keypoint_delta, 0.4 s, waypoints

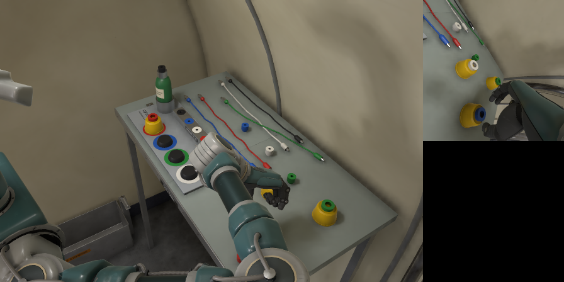R 131 701 537, 24 92 -31, 86 -5 51, 45, tips 15 17 124, 24 75 125, 6 78 125, -10 40 66, -22 39 59. Base. Camera 794, 0 67 74, 100 0 0

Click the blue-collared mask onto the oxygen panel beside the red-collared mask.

R523486467465516559461518543t500505500i500497500m500496500r500500499l501500500 B500500500
